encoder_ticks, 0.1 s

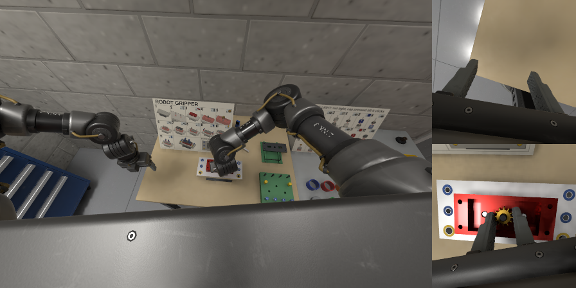R joints 73 -1 -124 105 -66 -46 11, 399 -44 92, 36 4 -93, 11 -99 0, 26. L joints 86 44 -126 119 -56 -20 -20, 384 309 151, 0 0 -100, 0 -100 0, 76. Torso joints 914. Base. Camera 117 -4 793, 51 -3 -86, -6 -100 0
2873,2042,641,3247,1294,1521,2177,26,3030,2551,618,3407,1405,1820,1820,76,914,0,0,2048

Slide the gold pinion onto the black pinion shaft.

2870,2041,640,3245,1296,1519,2176,36,3030,2551,618,3407,1405,1821,1820,76,913,0,0,2048
